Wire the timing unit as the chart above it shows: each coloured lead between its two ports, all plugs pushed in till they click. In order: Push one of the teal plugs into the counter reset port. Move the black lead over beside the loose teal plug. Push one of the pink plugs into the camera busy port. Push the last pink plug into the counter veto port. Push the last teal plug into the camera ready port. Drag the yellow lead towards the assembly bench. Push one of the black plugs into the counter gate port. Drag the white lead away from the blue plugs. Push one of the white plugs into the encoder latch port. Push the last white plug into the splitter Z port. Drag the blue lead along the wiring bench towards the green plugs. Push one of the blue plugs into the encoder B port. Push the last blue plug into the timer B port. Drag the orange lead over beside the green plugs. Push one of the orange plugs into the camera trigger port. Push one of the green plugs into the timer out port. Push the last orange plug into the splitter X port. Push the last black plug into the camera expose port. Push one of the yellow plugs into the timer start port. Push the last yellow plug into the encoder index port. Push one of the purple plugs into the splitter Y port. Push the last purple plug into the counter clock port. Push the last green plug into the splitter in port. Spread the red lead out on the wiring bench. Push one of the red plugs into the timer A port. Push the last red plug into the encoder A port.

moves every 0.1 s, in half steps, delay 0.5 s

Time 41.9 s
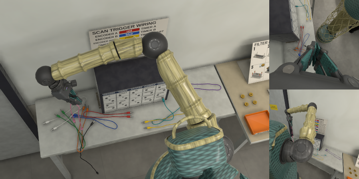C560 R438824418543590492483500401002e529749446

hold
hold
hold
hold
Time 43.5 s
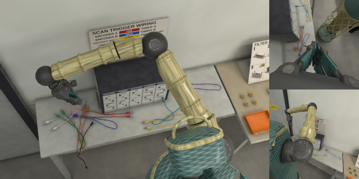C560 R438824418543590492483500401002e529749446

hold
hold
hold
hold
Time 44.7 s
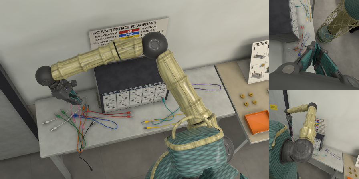C560 R438824418543590492483500401002e529749446

hold
hold
hold
hold
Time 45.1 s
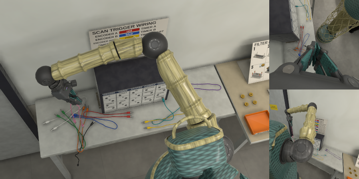C560 R438824418543590492483500401002e529749446

hold
hold
hold
hold
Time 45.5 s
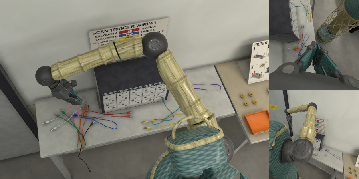C560 R438824418543590492483500401002e529749446

hold
hold
hold
hold
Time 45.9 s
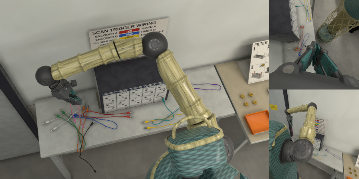C560 R438824418543590492483500401002e529749446

hold
hold
hold
hold
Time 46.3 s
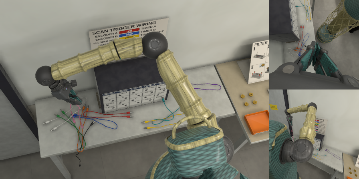C560 R438824418543590492483500401002e529749446

hold
hold
hold
hold
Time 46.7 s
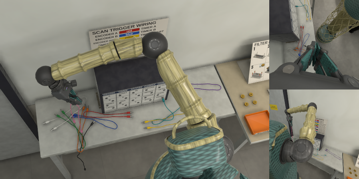C560 R438824418543590492483500401002e529749446

hold
hold
hold
hold
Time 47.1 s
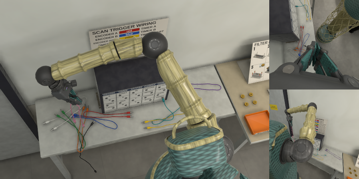C560 R438824418543590492483500401002e529749446

hold
hold
hold
hold
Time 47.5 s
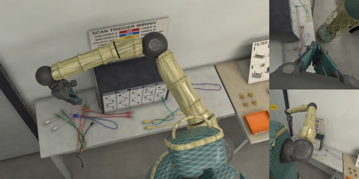C560 R438824418543590492483500401002e529749446

hold
hold
hold
hold
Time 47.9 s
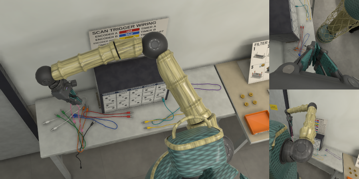C560 R438824418543590492483500401002e529749446

hold
hold
hold
hold
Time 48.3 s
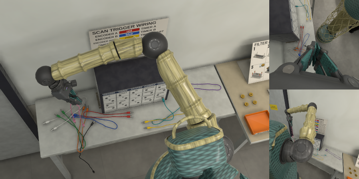C560 R438824418543590492483500401002e529749446

hold
hold
hold
hold
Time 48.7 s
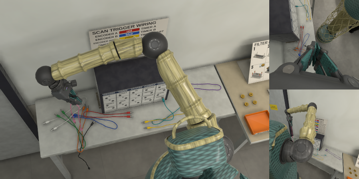C560 R438824418543590492483500401002e529749446

hold
hold
hold
hold
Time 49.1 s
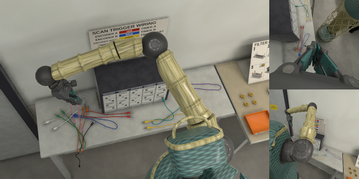C560 R438824418543590492483500401002e529749446

hold
hold
hold
hold
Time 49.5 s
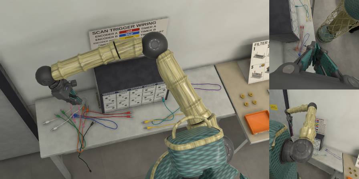C560 R438824418543590492483500401002e529749446

hold
hold
hold
hold
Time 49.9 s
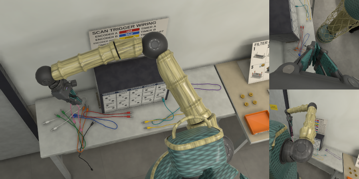C560 R438824418543590492483500401002e529749446

hold
hold
hold
hold
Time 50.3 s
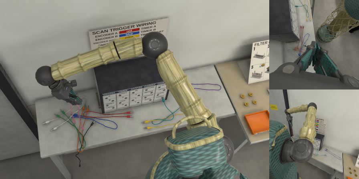C560 R438824418543590492483500401002e529749446

hold
hold
hold
hold
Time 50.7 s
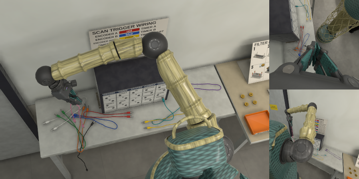C560 R438824418543590492483500401002e529749446

hold
hold
hold
hold
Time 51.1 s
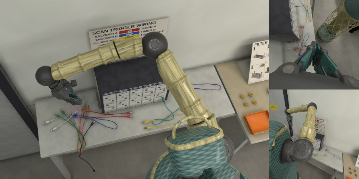C560 R438824418543590492483500401002e529749446

hold
hold
hold
hold
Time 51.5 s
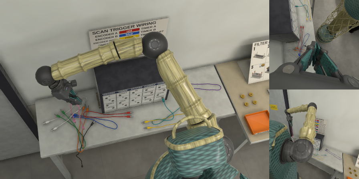C560 R438824418543590492483500401002e529749446

hold
hold
hold
hold
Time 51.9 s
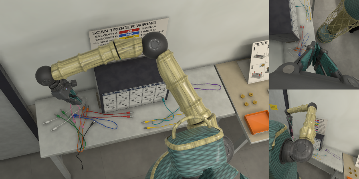C560 R438824418543590492483500401002e529749446

hold
hold
hold
hold
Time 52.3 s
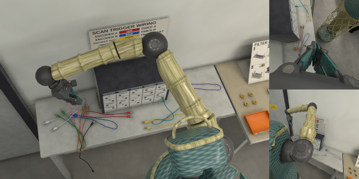C560 R438824418543590492483500401002e529749446

hold
hold
hold
hold
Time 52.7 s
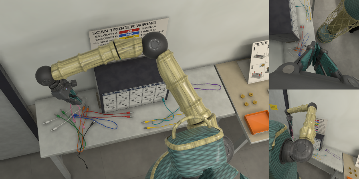C560 R438824418543590492483500401002e529749446

hold
hold
hold
hold
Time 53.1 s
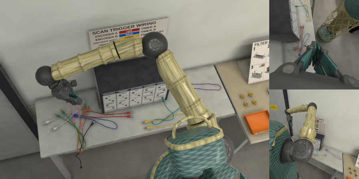C560 R438824418543590492483500401002e529749446

hold
hold
hold
hold
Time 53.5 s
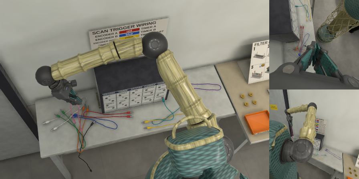C560 R438824418543590492483500401002e529749446

hold
hold
hold
hold
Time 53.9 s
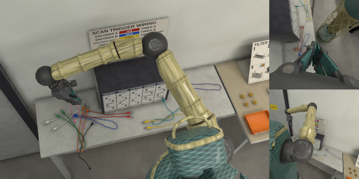C560 R438824418543590492483500401002e529749446

hold
hold
hold
hold
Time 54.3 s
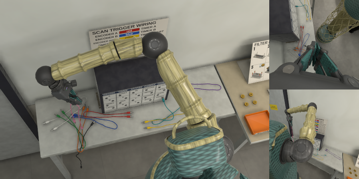C560 R438824418543590492483500401002e529749446

hold
hold
hold
hold
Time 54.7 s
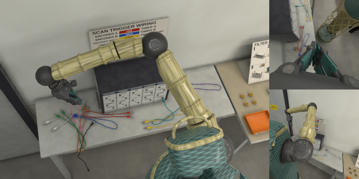C560 R438824418543590492483500401002e529749446

hold
hold
hold
hold
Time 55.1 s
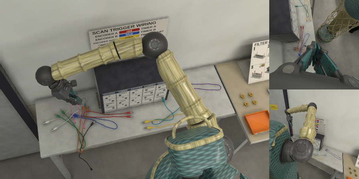C560 R438824418543590492483500401002e529749446

hold
hold
hold
hold
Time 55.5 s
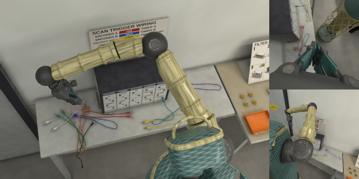C560 R438824418543590492483500401002e529749446

hold
hold
hold
hold
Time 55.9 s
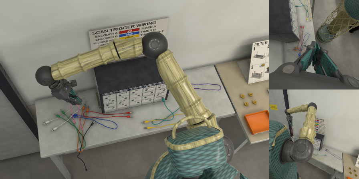C560 R438824418543590492483500401002e529749446

hold
hold
hold
hold
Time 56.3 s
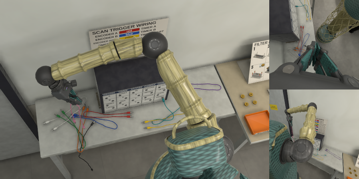C560 R438824418543590492483500401002e529749446

hold
hold
hold
hold
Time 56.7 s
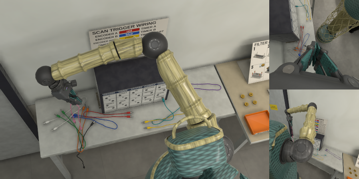C560 R438824418543590492483500401002e529749446

hold
hold
hold
hold
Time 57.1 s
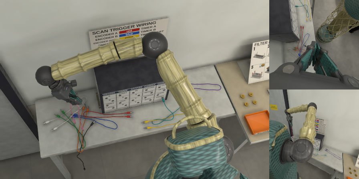C560 R438824418543590492483500401002e529749446

hold
hold
hold
hold
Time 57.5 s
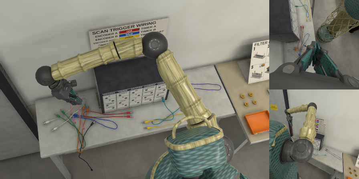C560 R438824418543590492483500401002e529749446

hold
hold
hold
hold
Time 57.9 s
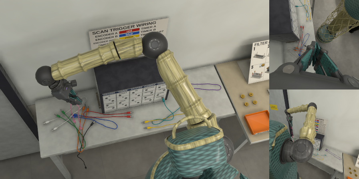C560 R438824418543590492483500401002e529749446

hold
hold
hold
hold
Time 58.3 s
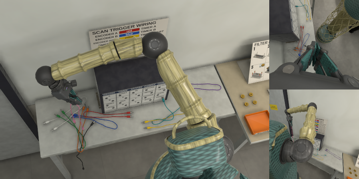C560 R438824418543590492483500401002e529749446

hold
hold
hold
hold
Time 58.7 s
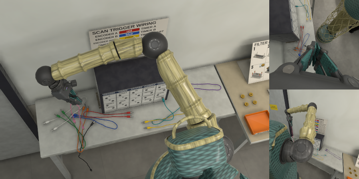C560 R438824418543590492483500401002e529749446

hold
hold
hold
hold
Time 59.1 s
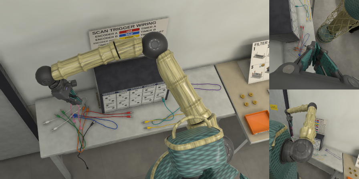C560 R438824418543590492483500401002e529749446

hold
hold
hold
hold
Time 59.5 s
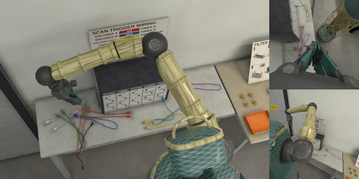C560 R438824418543590492483500401002e529749446

hold
hold
hold
hold
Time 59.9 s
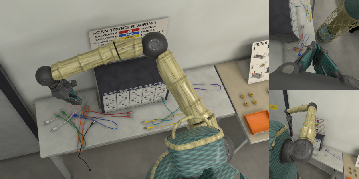C560 R438824418543590492483500401002e529749446

hold
hold
hold
hold
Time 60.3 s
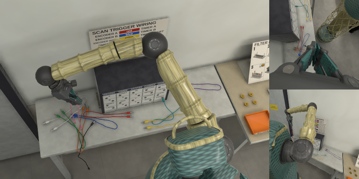C560 R438824418543590492483500401002e529749446

hold
hold
hold
hold
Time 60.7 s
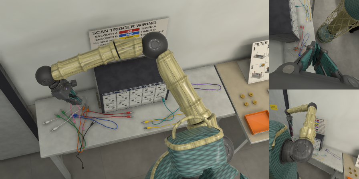C560 R438824418543590492483500401002e529749446

hold
hold
hold
hold
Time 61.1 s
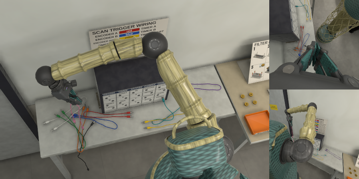C560 R438824418543590492483500401002e529749446

hold
hold
hold
hold
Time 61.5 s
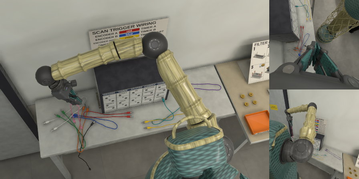C560 R438824418543590492483500401002e529749446

hold
hold
hold
hold
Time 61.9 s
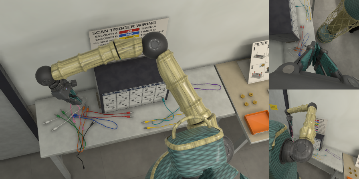C560 R438824418543590492483500401002e529749446

hold
hold
hold
hold
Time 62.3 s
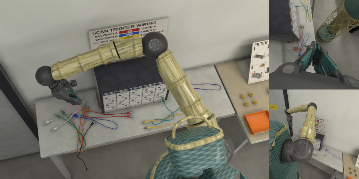C560 R438824418543590492483500401002e529749446

hold
hold
hold
hold
